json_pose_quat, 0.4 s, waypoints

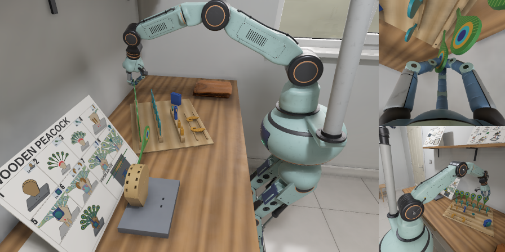R 696 -149 170, 20 -28 -94, 92 37 9, 0, tips 0 -11 146, 5 4 145, -5 4 145. Base. Camera 315 909 595, 8 -85 -52, -99 -10 2
{"arm": {"position": [0.696, -0.149, 0.170], "rotation": [0.166, 0.558, 0.811, -0.060], "gripper": 0.000, "thumb": [0.000, -0.011, 0.146], "index": [0.005, 0.004, 0.145], "middle": [-0.005, 0.004, 0.145]}, "base": [0.000, 0.000, 0.000]}

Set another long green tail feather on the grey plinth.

{"arm": {"position": [0.694, -0.149, 0.201], "rotation": [0.166, 0.558, 0.811, -0.059], "gripper": 0.032, "thumb": [0.000, 0.015, 0.128], "index": [-0.024, -0.014, 0.117], "middle": [0.024, -0.015, 0.116]}}
